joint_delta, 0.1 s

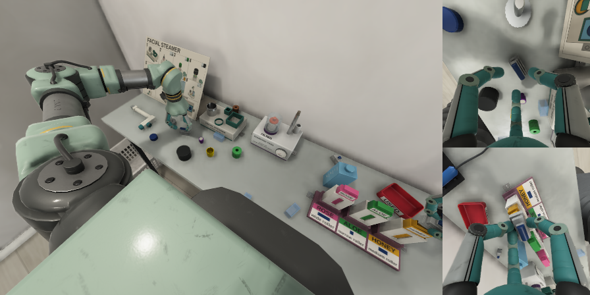R joints 90 60 -89 105 -125 113 67, 460 -343 169, -5 0 -100, -51 86 3, 16, tips 0 -13 142, 21 15 147, -9 -3 139. L joints 71 78 -85 101 -124 92 20, 404 487 66, 1 0 -100, 92 40 0, 48, tips 0 32 147, 28 -16 146, -27 -16 147. Torso joints 425. Base. Camera 85 43 601, 48 34 -81, 58 -82 0

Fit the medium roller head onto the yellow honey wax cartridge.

R497501500502498497503485t500511494i477478484m513504495 L500500500501500500500501t500500500i500500500m500500500 B500500500
